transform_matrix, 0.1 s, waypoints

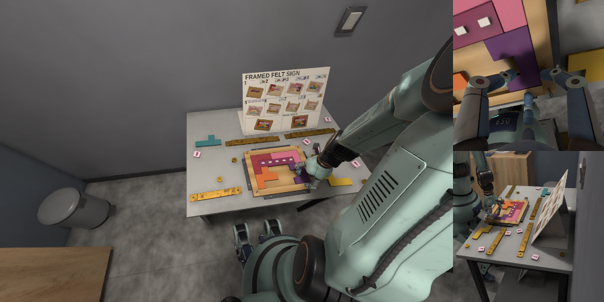R 246 -180 35, 1 -1 -100, -72 -70 0, 47, tips 0 -32 147, 27 16 146, -27 15 146. Base. Camera 44 200 656, 52 -7 -85, -14 -99 0
matrix: 0.698 -0.716 0.007 0.246 -0.716 -0.698 -0.012 -0.180 0.013 0.003 -1.000 0.035; gripper: 0.047; thumb: 0.000 -0.032 0.147; index: 0.027 0.016 0.146; middle: -0.027 0.015 0.146
base: 0.000 0.000 0.000

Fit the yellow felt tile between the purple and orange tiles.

matrix: 0.699 -0.715 0.004 0.246 -0.715 -0.699 -0.006 -0.183 0.007 0.002 -1.000 0.035; gripper: 0.048; index: 0.028 0.016 0.146; middle: -0.028 0.016 0.146
base: 0.001 0.000 0.000
